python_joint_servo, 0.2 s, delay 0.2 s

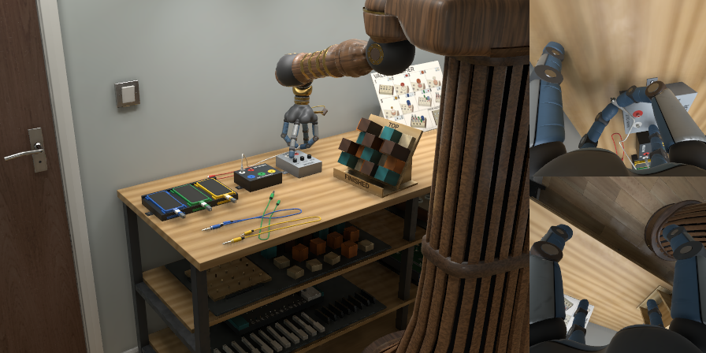R joints 100 83 -88 134 86 -96 -57, 411 -497 283, 0 0 -100, 0 100 0, 195, tips 0 -110 179, 109 0 179, 0 109 179, -109 0 179. L joints 17 73 -98 51 81 -82 87, 814 155 44, -12 10 -99, -64 -77 0, 4, tips 0 11 162, 121 0 175, 0 -12 162, -115 0 177. Torso joints 405. Base. Camera -1331 1165 938, 85 -34 -39, -38 -93 -1
right.servo_j([1.754, 1.444, -1.543, 2.339, 1.496, -1.677, -0.991])
right.gripper.move(0.195)
right.move_thumb(0.000, -0.110, 0.179)
right.move_index(0.109, 0.000, 0.179)
right.move_middle(0.000, 0.109, 0.179)
right.move_ring(-0.109, 0.000, 0.179)
left.servo_j([0.304, 1.279, -1.705, 0.895, 1.410, -1.435, 1.513])
left.gripper.move(0.004)
left.move_thumb(0.000, 0.011, 0.162)
left.move_index(0.121, 0.000, 0.175)
left.move_middle(0.000, -0.012, 0.162)
left.move_ring(-0.115, 0.000, 0.177)
torso.move(0.405)
base.move(0.000, 0.000, 0.000)

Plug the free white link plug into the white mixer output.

right.servo_j([1.754, 1.444, -1.544, 2.338, 1.495, -1.677, -0.992])
left.servo_j([0.301, 1.273, -1.705, 0.885, 1.405, -1.428, 1.506])
left.gripper.move(0.000)
left.move_thumb(0.000, 0.008, 0.159)
left.move_middle(-0.001, -0.007, 0.159)
left.move_ring(-0.116, 0.000, 0.176)
